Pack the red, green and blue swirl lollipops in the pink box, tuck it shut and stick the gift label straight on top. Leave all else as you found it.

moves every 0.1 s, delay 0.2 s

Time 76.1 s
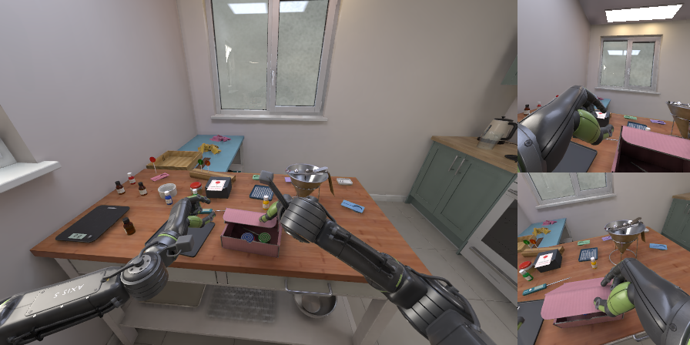C528 R506590352446574539558500581014t515526624i515566625m506543574r490540566l478539559e580594291 L463585354552545573538564434014t515474624i515432625m506456574r490460566l479461560e379583270

L526494500505510515500
L527495500505510514500
Ri499500500 L526497500504510514500
Ri500500501 L523497500504509513500
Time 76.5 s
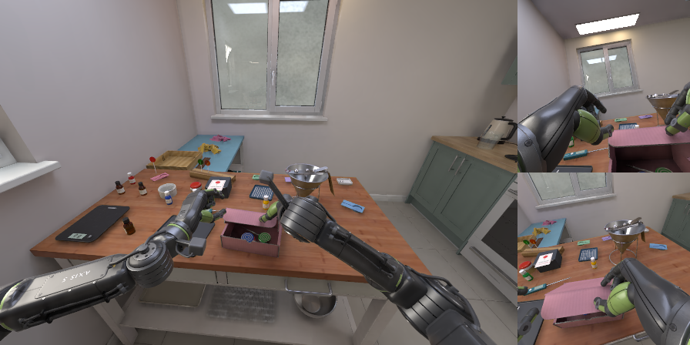C528 R506590352446574539558500581013t515526624i515566625m506543574r490540566l478539559e579594291 L473581354551551569512575435014t515474624i515432625m506456574r490460566l479461560e381581276

L515497500503506508500
L508498499501503504500
Ri500500499
hold
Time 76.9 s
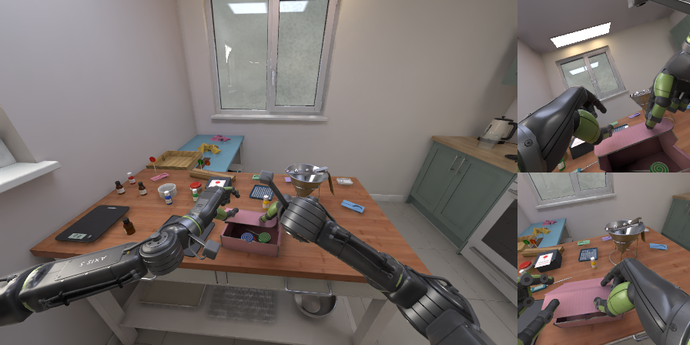C528 R506590352446574539558500581014t515526624i515567626m506543574r490540566l478539559e579594291 L482581354550557565490579439014t515474624i515432625m506456574r490460566l479461560e384579281

hold
hold
hold
L502507501500502500500e500502499
R501498501 L503516502500503500500e500505498
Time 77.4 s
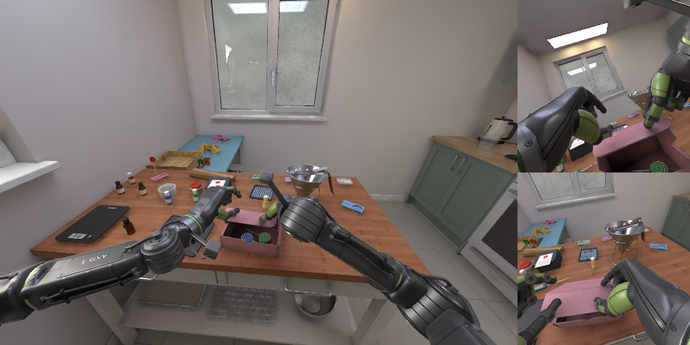C528 R506590352446574539558500581014t515526624i515567625m506543574r490540566l478539559e579594291 L483581354550557565489579439014t515474624i515432625m506456574r490460566l479461560e385579281

R503492510500498500500 L503517501
R504488521500495499500e503488505 L502513499500501500500
R500494534499493499500e500486507 L502507499t500501501
R494503544499491500500e493490507 Lt500503501
